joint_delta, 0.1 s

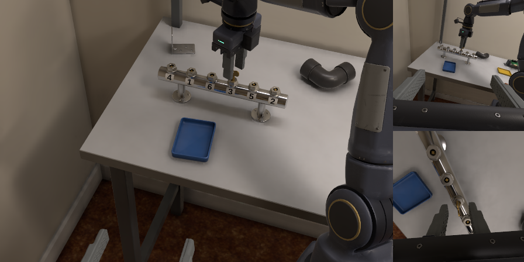R joints 42 11 11 85 -20 74 172, 376 -495 122, 0 -1 -100, -33 -94 1, 34. L joints 2 2 1 119 65 71 70, 360 46 255, 9 -98 -18, -98 -12 13, 110. Torso joints 430. Camera 185 394 894, 20 -65 -73, -95 -31 2

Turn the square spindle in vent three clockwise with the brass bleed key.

R499500500500500500501500
